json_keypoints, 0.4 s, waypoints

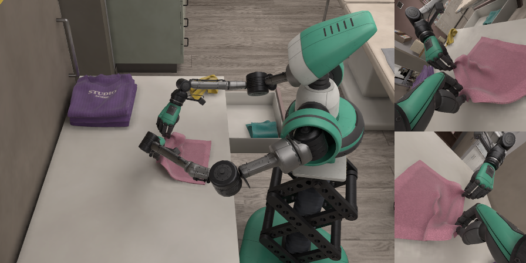R 605 -27 856, 17 3 -98, 16 99 6, 0, tips 15 47 121, 22 58 126, 4 56 125, -13 49 122, -28 52 110. L 608 126 859, 17 -4 -98, 0 100 -4, 0, tips 20 -46 122, 22 -61 126, 4 -51 123, -12 -50 122, -28 -52 109. Base. Camera 134 1310 2139, 19 -72 -67, -97 -26 1
{"right": {"points": [584.7, -29.9, 974.6, 603.8, -36.4, 855.9, 607.0, -16.7, 857.0], "thumb": [14.8, 47.4, 121.0], "index": [21.8, 58.2, 126.3], "middle": [4.2, 56.2, 125.2], "ring": [-12.7, 49.3, 121.5], "little": [-27.8, 51.9, 109.5]}, "left": {"points": [587.9, 130.8, 977.6, 608.3, 136.2, 859.0, 608.4, 116.2, 859.8], "thumb": [20.1, -45.7, 121.6], "index": [21.8, -61.3, 126.4], "middle": [4.0, -51.3, 123.4], "ring": [-12.2, -50.1, 121.6], "little": [-28.0, -52.1, 109.5]}, "base": [0.0, 0.0, 0.000]}

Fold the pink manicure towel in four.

{"right": {"points": [616.2, -30.8, 945.7, 635.8, -37.7, 827.1, 639.0, -17.9, 828.2], "thumb": [20.6, 76.6, 102.8], "index": [19.6, 32.6, 114.5], "middle": [5.1, 43.9, 119.0], "little": [-27.7, 51.8, 109.5]}, "left": {"points": [619.8, 130.7, 949.7, 640.9, 136.5, 831.3, 641.0, 116.5, 832.0], "thumb": [21.1, -76.4, 102.5], "index": [19.4, -34.3, 114.7], "middle": [4.8, -45.1, 119.9], "little": [-28.0, -52.5, 109.5]}, "base": [0.1, 0.0, 0.000]}
